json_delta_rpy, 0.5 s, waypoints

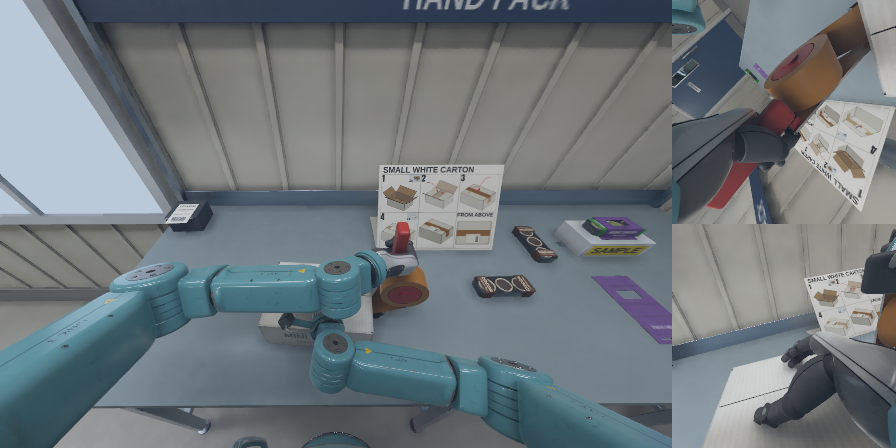R 433 76 120, 51 62 -59, 81 -57 10, 78, tips 18 0 125, 21 94 126, 5 94 125. L 478 -134 262, 98 -19 -8, 20 94 28, 0, tips 45 -70 100, 19 -31 88, 6 -30 77. Base. Head 0 42. Camera 121 0 620, 74 0 -67, 0 -100 0

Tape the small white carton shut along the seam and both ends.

{"right": {"position": {"x": 0.4, "y": -0.2, "z": -7.4}, "rotation": {"roll": -0.6, "pitch": 1.0, "yaw": 0.5}, "grip": 0.86, "thumb": {"thumb_x": -12.0, "thumb_y": -3.0, "thumb_z": -2.0}, "index": {"index_x": 0.0, "index_y": 0.1, "index_z": -0.2}, "middle": {"middle_x": -5.1, "middle_y": 0.8, "middle_z": 0.7}}, "left": {"position": {"x": 2.0, "y": 6.0, "z": 0.0}, "rotation": {"roll": 6.6, "pitch": 0.1, "yaw": 0.0}, "thumb": {"thumb_x": -6.1, "thumb_y": -16.0, "thumb_z": -21.0}, "index": {"index_x": -0.2, "index_y": 1.3, "index_z": -1.3}, "middle": {"middle_x": 0.0, "middle_y": -1.2, "middle_z": -8.6}}, "base": {"forward": -0.1, "left": 0.0, "turn_left": 0.0}}
